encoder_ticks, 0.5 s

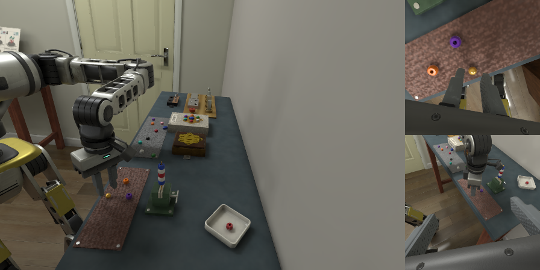R joints 54 62 -15 114 -56 84 -45, 376 -191 272, 15 84 -52, 96 -1 27, 110. L joints 93 23 -93 97 -88 88 61, 429 49 42, 0 0 -100, -23 -97 0, 25. Torso joints 393. Camera 789 -239 442, -32 81 -48, 91 41 9
2663,2759,1880,3340,1407,3004,1537,110,3104,2311,993,3157,1049,3049,2740,25,393

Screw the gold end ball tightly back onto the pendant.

2663,2759,1880,3340,1407,3004,1537,110,3087,2311,982,3158,1030,3033,2742,25,393
